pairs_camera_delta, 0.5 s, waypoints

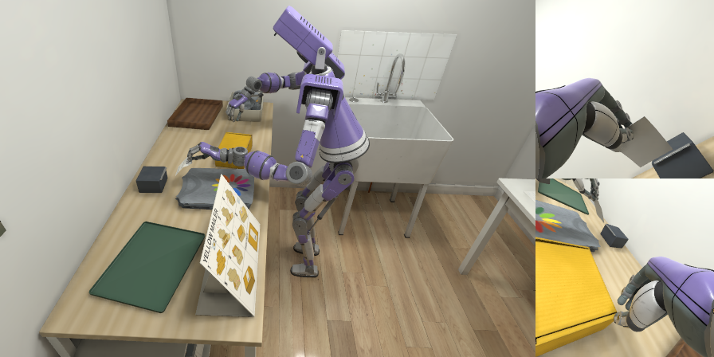R -183 -335 1832, -17 85 50, -79 19 -59, 12, tips 15 33 125, 21 60 125, 4 60 125, -12 61 122. L -345 -97 1472, -85 42 30, 52 68 51, 0, tips 15 -41 124, 21 -52 125, 3 -52 125, -12 -49 121. Base. Camera 1796, 3 -80 -60

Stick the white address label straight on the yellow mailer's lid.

R: position x=+0 y=+0 z=+0 rotation rx=+0.1 ry=+0.0 rz=+0.0 grip=-1 thumb thumb_x=+0 thumb_y=+0 thumb_z=+0 index index_x=+0 index_y=-1 index_z=+1 middle middle_x=+0 middle_y=+0 middle_z=+0 ring ring_x=+0 ring_y=+1 ring_z=+0 | L: position x=+49 y=-8 z=-14 rotation rx=+0.2 ry=-0.6 rz=+0.8 thumb thumb_x=+1 thumb_y=-9 thumb_z=-3 index index_x=-1 index_y=+7 index_z=-3 middle middle_x=+0 middle_y=+3 middle_z=-2 ring ring_x=+0 ring_y=+0 ring_z=+0 | base forward=+0 left=+0 turn_left=+0.0
